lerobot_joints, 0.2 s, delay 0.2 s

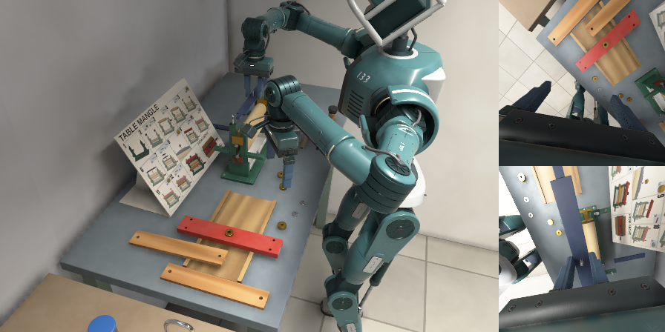R joints 102 33 -85 104 -77 99 -2, 421 -102 298, 1 0 -100, 96 -26 1, 28. L joints 122 72 -101 126 -71 100 -106, 337 291 305, 1 0 -100, 34 -94 0, 110. Torso joints 480. Base. Camera 350 1136 952, 5 -79 -61, -100 -7 0
{"right_j1.pos": 102.3, "right_j2.pos": 32.6, "right_j3.pos": -84.8, "right_j4.pos": 104.2, "right_j5.pos": -77.2, "right_j6.pos": 98.7, "right_j7.pos": -1.7, "right_grip.pos": 25, "left_j1.pos": 122.0, "left_j2.pos": 72.2, "left_j3.pos": -100.8, "left_j4.pos": 125.6, "left_j5.pos": -70.9, "left_j6.pos": 100.2, "left_j7.pos": -106.0, "left_grip.pos": 100, "t1.pos": 480.3, "forward.pos": 0.0, "left.pos": 0.0, "turn_left.pos": 0.0}

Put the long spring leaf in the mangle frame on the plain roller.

{"right_j1.pos": 101.4, "right_j2.pos": 32.9, "right_j3.pos": -85.3, "right_j4.pos": 104.2, "right_j5.pos": -78.2, "right_j6.pos": 98.0, "right_j7.pos": -2.3, "right_grip.pos": 15, "left_j1.pos": 122.0, "left_j2.pos": 72.2, "left_j3.pos": -100.8, "left_j4.pos": 125.7, "left_j5.pos": -70.9, "left_j6.pos": 100.2, "left_j7.pos": -106.0, "left_grip.pos": 100, "t1.pos": 480.3, "forward.pos": 0.0, "left.pos": 0.0, "turn_left.pos": 0.0}
